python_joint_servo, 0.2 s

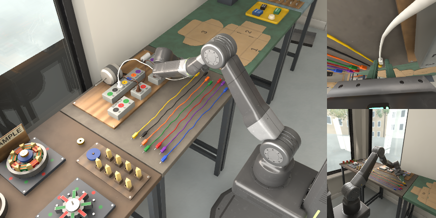R joints 3 52 68 -40 80 -56, 618 -220 839, -26 -63 -74, 93 -38 -1, 19. Torso joints 305. Base. Camera -49 845 1839, 44 -55 -71, -80 -60 -3
arm.servo_j([0.049, 0.908, 1.178, -0.703, 1.405, -0.985])
arm.gripper.move(0.019)
torso.move(0.305)
base.move(0.000, 0.000, 0.000)

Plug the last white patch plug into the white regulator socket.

arm.servo_j([0.052, 0.909, 1.185, -0.706, 1.397, -0.985])
arm.gripper.move(0.000)
